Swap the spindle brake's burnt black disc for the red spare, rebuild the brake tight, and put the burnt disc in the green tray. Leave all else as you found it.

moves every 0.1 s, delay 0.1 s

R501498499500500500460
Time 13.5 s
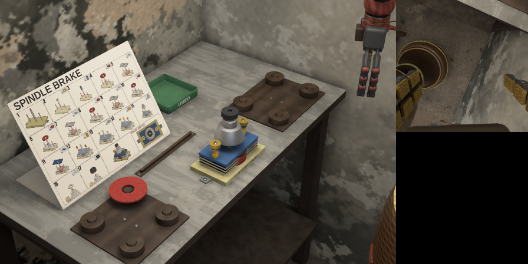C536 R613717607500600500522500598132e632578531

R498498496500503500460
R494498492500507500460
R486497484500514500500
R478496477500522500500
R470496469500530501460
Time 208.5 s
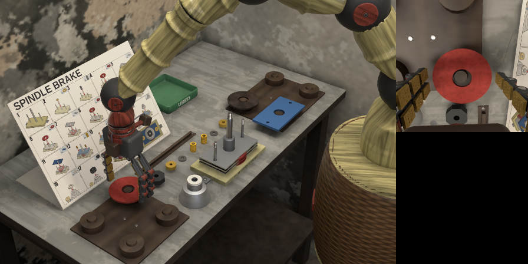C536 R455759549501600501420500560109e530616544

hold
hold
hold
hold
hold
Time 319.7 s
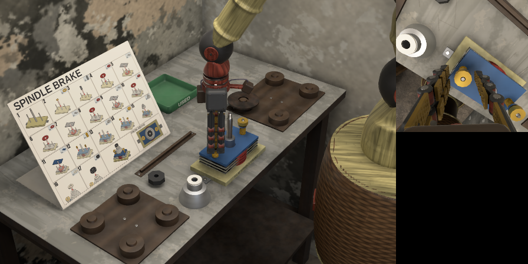C536 R511742575500600500485500599044e569587556

R502499500500440500500
R502499500500441500500
R501499500500441500500
R500498500500440500500
R501498500500440500500
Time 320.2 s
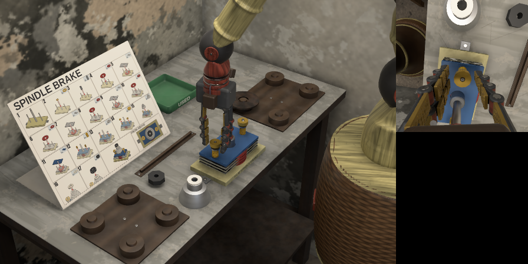C536 R512742575501600500405500531044e569587556

R501498500500440500500
R501499500500440500474
R501499500500440500500
R501499501500444500500
R501498501500464500500
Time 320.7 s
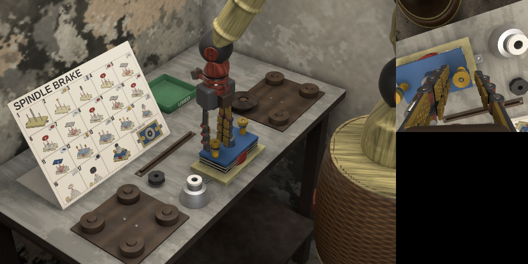C536 R511742575501600500429501429043e569587556

hold
hold
hold
hold
hold
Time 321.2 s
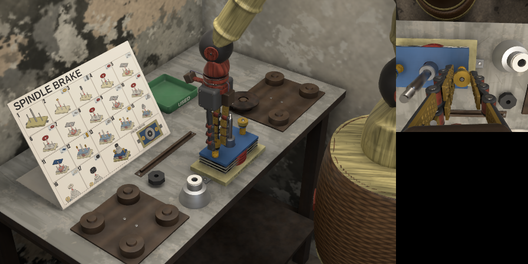C536 R512742576501600501446501416027e569587556

R501499499500525501500
R501499499500549501500
R501499499500559500500
R501499499500561500500
R501499500500561501500
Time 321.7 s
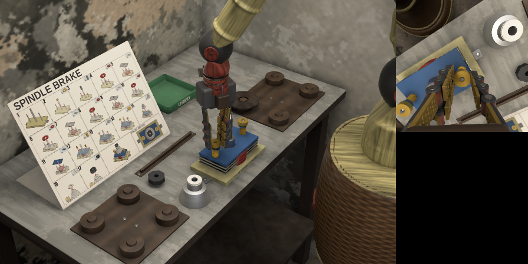C536 R512742575501600501405501468027e569587556

R501499500500561501500
R501499500500561501500
R501499500500560501500
R501499499500560501500
R502499499500560501500
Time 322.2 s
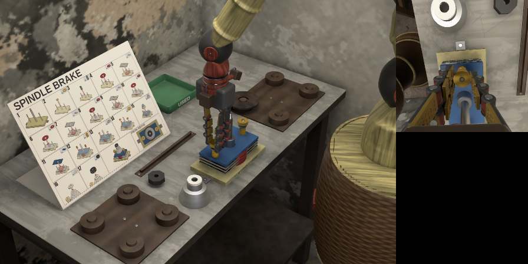C536 R511742576501600500430500571027e569587556

R502499499500560500500
R502499499500560500500
R502499499500561500500
R502499499500561500500
R502499499500560500500
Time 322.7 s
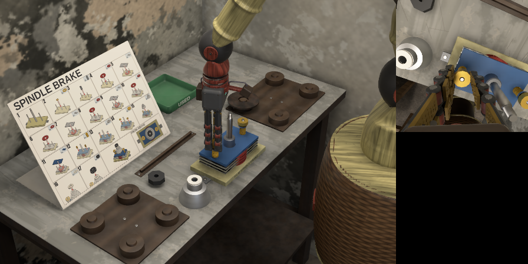C536 R511742576501600500533500594027e569587556

R502499499500560500500
R502499499500560500500
R502499499500560500500
R502499498500560500500
R501499498500560500500
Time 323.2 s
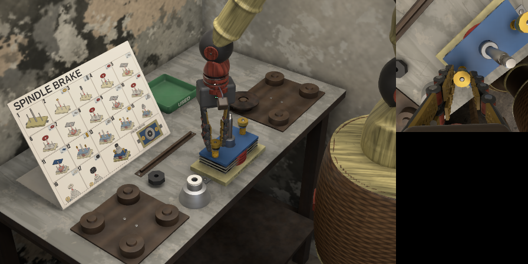C536 R511742576500600500599500512027e569587556

R501499498500560500500
R501499498500560500500
R501499498500560500500
R501499498500560500517
R501499499500560500500
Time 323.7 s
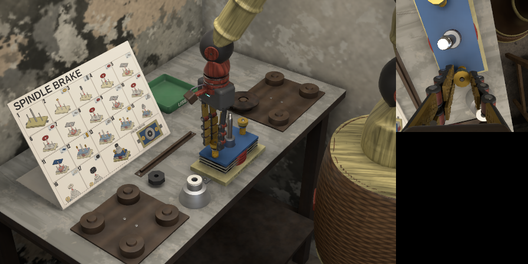C536 R512742576500600500555500417027e569587556

R501499499500552500500
R501499499500511500500
R501498499500467500500
R501498500500444500500
R501498500500440500500
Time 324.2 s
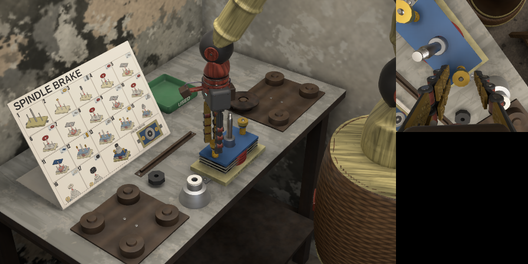C536 R511742575500600500538500408044e569587556

R501499500500440500500
R501499500500440500500
R501498501500440500500
R501498501500440500500
R501498500500440500500
